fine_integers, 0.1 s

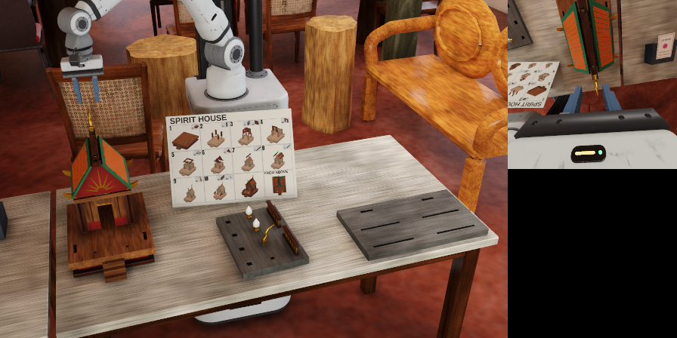R 385 -471 417, 3 0 -100, -5 -100 0, 38. Base. Camera 1997 -365 1105, -83 20 -52, 24 97 -2
38485,-47061,41697,31390,-786,403,3803,0,0,0

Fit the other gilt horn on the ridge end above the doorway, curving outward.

40535,-44224,41124,31266,-2704,402,3372,-1,-1,-5
